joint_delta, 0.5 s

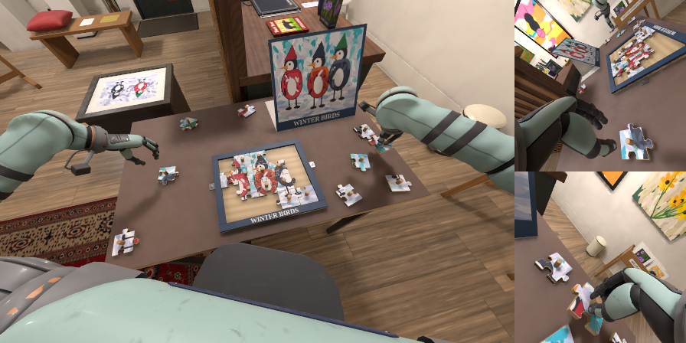R joints 67 57 -61 94 83 -121 149, 572 -328 73, 0 0 -100, 50 -86 1, 4, tips 13 32 105, 20 48 105, 5 49 105. L joints -17 74 23 119 113 -70 -7, 368 387 112, 0 0 -100, -76 64 0, 26, tips 13 -20 105, 20 -58 106, 5 -59 106. Torso joints 221. Camera 143 -6 529, 48 12 -87, 18 -98 -4

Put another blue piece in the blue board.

R478478504654382632244496t501510497i498494498m501497499 L501500500500500500500501t500500500i500500500m500500500
